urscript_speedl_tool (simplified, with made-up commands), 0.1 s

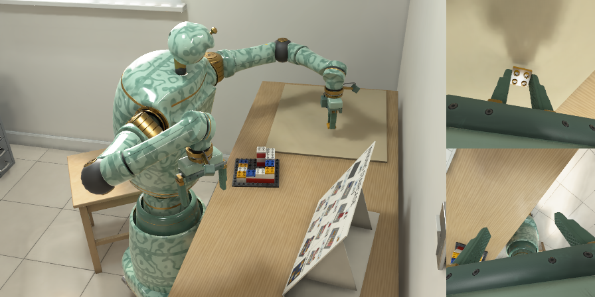R -97 910 1152, 1 100 0, -85 1 -53, 110. L 357 1081 1762, 0 100 0, 1 0 -100, 31. Base. Camera 1144, -3 56 83, 100 5 0

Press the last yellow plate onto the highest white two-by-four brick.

right: speedl(in_tool([0.000, 0.000, 0.000, 0.00, 0.00, 0.00]), a=5)
right: rq_move(0)
left: speedl(in_tool([-0.156, 0.120, -0.107, -0.02, 0.04, 0.09]), a=5)
left: rq_move(209)
set_base([0.000, 0.000, 0.00])
